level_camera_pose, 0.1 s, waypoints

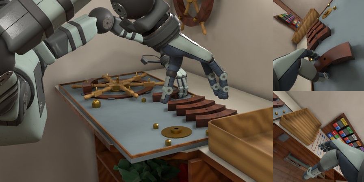R 85 198 659, 0 100 1, 98 0 20, 81, tips 13 -10 103, 18 89 104, 3 90 105, -11 90 102. L 121 409 1394, 0 100 0, -56 0 83, 46, tips 13 -10 105, 20 -69 105, 6 -69 106, -8 -33 55. Base. Camera 438, -2 27 96, 100 7 0
R521549415500600501598500520081t500500500i500500500m500500500r500500500 L530602599500600500444500583046t500500500i500500500m500500500r500500500 B500500500

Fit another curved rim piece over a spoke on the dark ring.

L530602599500600500444500583037t500495500i500505500m500506500
